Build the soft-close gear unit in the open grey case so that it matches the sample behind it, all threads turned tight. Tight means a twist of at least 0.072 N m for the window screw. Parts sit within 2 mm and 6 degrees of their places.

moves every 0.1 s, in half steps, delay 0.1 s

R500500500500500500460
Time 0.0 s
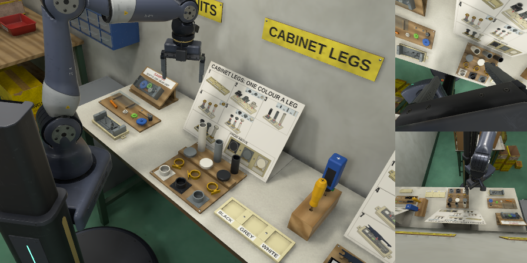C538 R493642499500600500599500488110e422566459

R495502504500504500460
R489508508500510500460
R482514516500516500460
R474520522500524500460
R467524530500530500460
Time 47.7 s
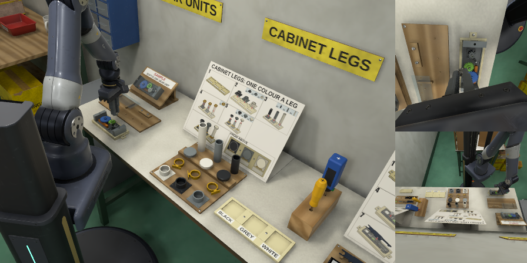C538 R425703532500600500454500411011e414573489

R490500467500534500500
R493502470500530500500
R495506476500526500500
R495508484500520500500
R498508494500512500500
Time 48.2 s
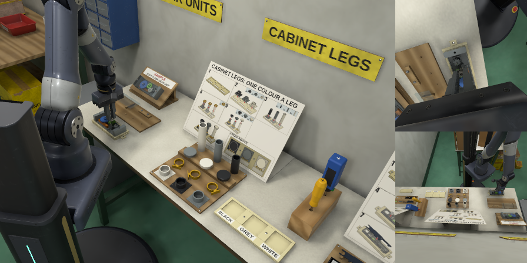C538 R422704524500600500429500430011e413571485

R500506497
R500504497
hold
hold
hold
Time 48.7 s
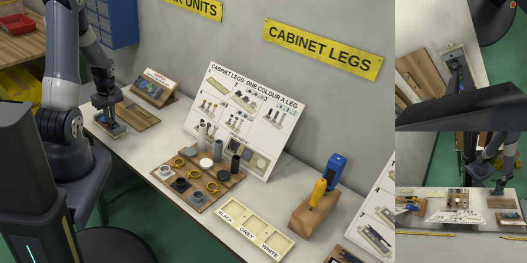C538 R422705523500600500425500433011e413572486

hold
R502500499
R503502498500502500500
R503506498
R502508499
R500508500
R500508500
R500508500
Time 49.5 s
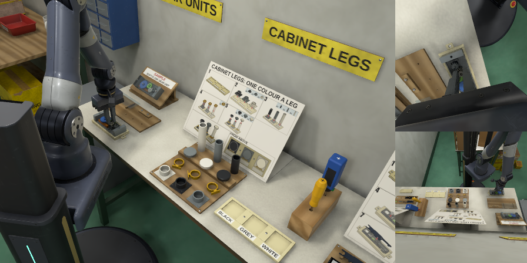C538 R422707523500600500425500434011e414572488

R502508499
R500508497
R499510498
R500508500
R500504500
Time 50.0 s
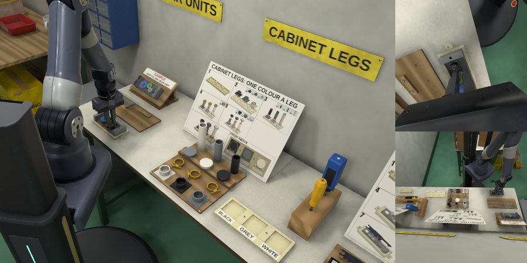C538 R422710523500600500425500434011e414574491

R502502499
hold
hold
hold
R500500500500500500540
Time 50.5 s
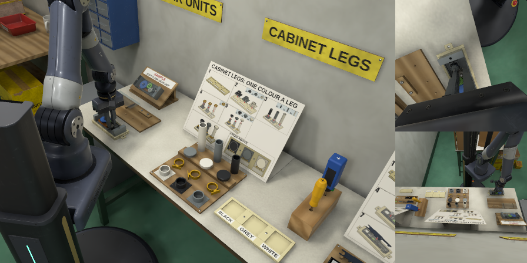C538 R422710523500600500425500434011e415574491

R500498500500500500540
R500496500500500500540
R502494499500500500540
R502488499500500500535
R501480502
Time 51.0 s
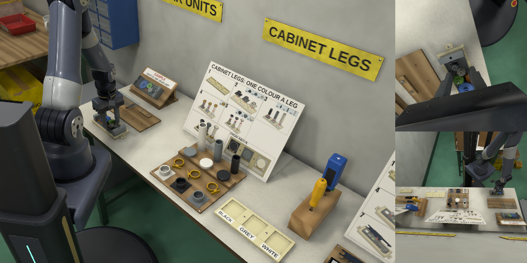C538 R422709523500600500425500434048e415574491

R500470517
R503468538500498500500
R507478567500496500500
R510494587
R510502597500496500500
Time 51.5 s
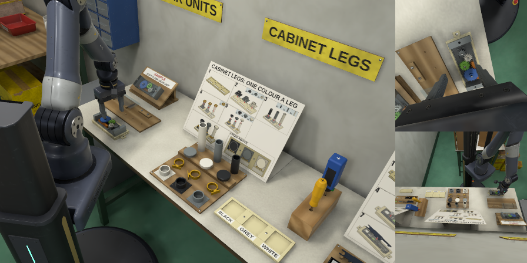C538 R423703534500600500426500433070e413573489

R509502596
R510500597500496500500
R510500597
R509500593503496500500
R507502587503496500500
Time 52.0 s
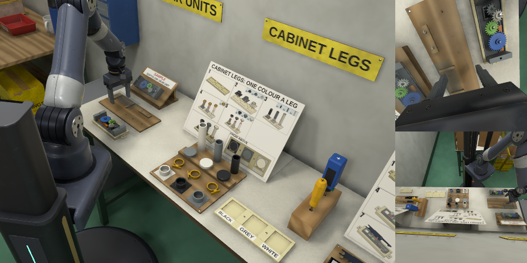C538 R426703561500600499428499430070e415582504

R506512568
R505522546502498499500
R502524523
R502520506
R502512499
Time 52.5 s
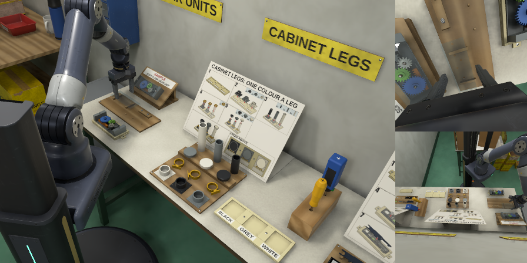C538 R427708575500600500430500429070e416591514

hold
R500502497
hold
hold
hold
R500502500
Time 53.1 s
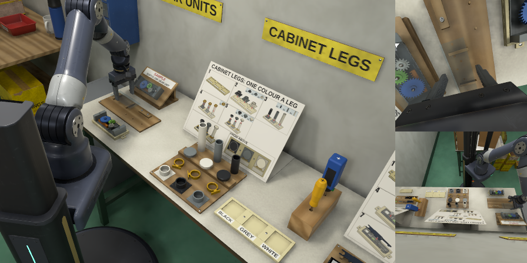C538 R427709575500600500430500429070e416592515

R500508500500498500500
R499516498
R499522498
R500518497
R502512499
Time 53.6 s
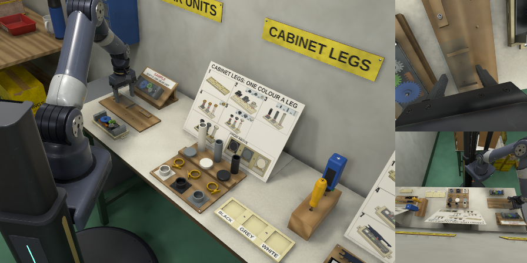C538 R427713575500600500430500428070e416594517

R502506499
hold
hold
R500498497500500500460
R500498497500500500460
R499498498500500500460
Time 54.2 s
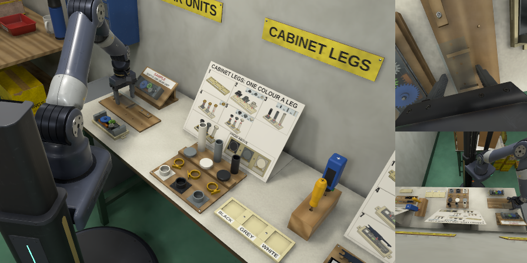C538 R427715575500600500430500428068e417595518

R499498498500500500460
R500500497500500500490
R502500499500500500490
R502496499500500500490
R500486497
R499472496
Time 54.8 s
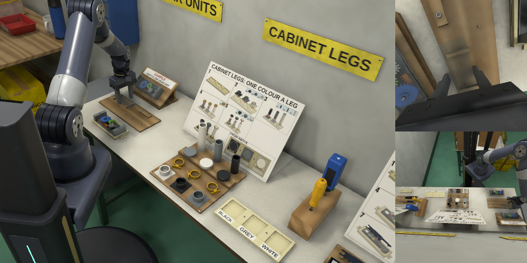C538 R427715575500600500430500428055e417595518

R498460484
R495454464
R490468433
R485488406
R482498396
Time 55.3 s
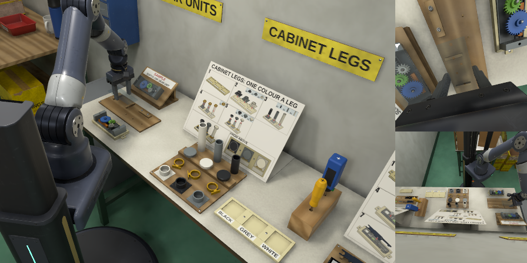C538 R426706567501600500430500428055e415587510

R483498393
R483498398498500501500
R484498405
R486498418
R490500433
